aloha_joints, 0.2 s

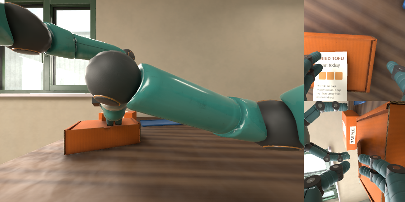R joints 90 22 -64 117 -6 -91 -108, 533 132 125, 90 35 -27, -25 -11 -96, 14, tips 0 -16 145, 12 15 147, -12 15 146. L joints 121 42 -72 56 -88 100 -27, 648 127 125, 0 5 -100, 38 -93 -4, 112, tips 0 65 145, 12 -64 147, -12 -63 146. Torso joints 364. Base. Head 0 0. Camera 182 0 158, 100 0 0, 0 -100 0
[2.120, 0.731, -1.262, 0.976, -1.537, 1.746, -0.468, 0.89, 0.000, 0.065, 0.145, 0.012, -0.064, 0.147, -0.012, -0.063, 0.146, 1.571, 0.382, -1.121, 2.036, -0.100, -1.581, -1.883, 0.11, 0.000, -0.016, 0.145, 0.012, 0.015, 0.147, -0.012, 0.015, 0.146, 0.364, 0.000, 0.000, 0.000, 0.002, -0.001]

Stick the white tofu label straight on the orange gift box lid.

[2.134, 0.684, -1.269, 0.913, -1.542, 1.751, -0.483, 0.89, 0.000, 0.065, 0.146, 0.012, -0.064, 0.147, -0.012, -0.063, 0.147, 1.579, 0.381, -1.113, 2.001, -0.090, -1.550, -1.885, 0.11, 0.000, -0.015, 0.145, 0.012, 0.015, 0.147, -0.012, 0.015, 0.146, 0.364, 0.000, 0.000, 0.000, 0.002, -0.001]
